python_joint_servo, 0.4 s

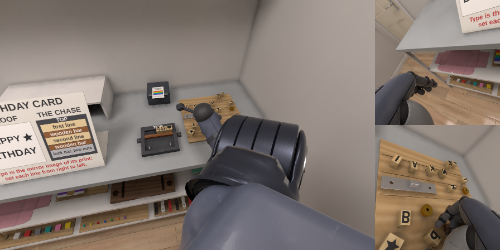R joints -14 13 41 115 -9 -89 50, 277 -573 33, 0 0 -100, 6 -100 0, 22, tips 15 21 124, 15 73 125, 6 43 74, -9 40 66, -21 39 59. L joints 57 46 -70 95 39 -62 54, 612 228 99, 0 0 -100, -100 0 0, 96, tips 15 12 123, 21 -106 124, 4 -106 125, -13 -107 122, -28 -104 102. Torso joints 794. Base. Head -60 48. Camera 90 -68 654, 33 -58 -75, -87 -50 0
right.servo_j([-0.250, 0.230, 0.715, 2.015, -0.155, -1.550, 0.872])
right.gripper.move(0.022)
right.move_thumb(0.015, 0.021, 0.124)
right.move_index(0.015, 0.073, 0.125)
right.move_middle(0.006, 0.043, 0.074)
right.move_ring(-0.009, 0.040, 0.066)
right.move_little(-0.021, 0.039, 0.059)
left.servo_j([0.997, 0.807, -1.229, 1.659, 0.672, -1.089, 0.936])
left.gripper.move(0.096)
left.move_thumb(0.015, 0.012, 0.123)
left.move_index(0.021, -0.106, 0.124)
left.move_middle(0.004, -0.106, 0.125)
left.move_ring(-0.013, -0.107, 0.122)
left.move_little(-0.028, -0.104, 0.102)
torso.move(0.794)
base.move(0.000, 0.000, 0.000)
head.move(-1.053, 0.842)

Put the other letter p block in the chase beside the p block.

right.servo_j([-0.583, 0.409, 0.790, 1.998, 0.503, -1.137, 0.306])
right.move_index(0.015, 0.072, 0.125)
right.move_ring(-0.010, 0.040, 0.065)
left.servo_j([0.997, 0.806, -1.229, 1.658, 0.671, -1.089, 0.936])
head.move(-1.051, 0.842)
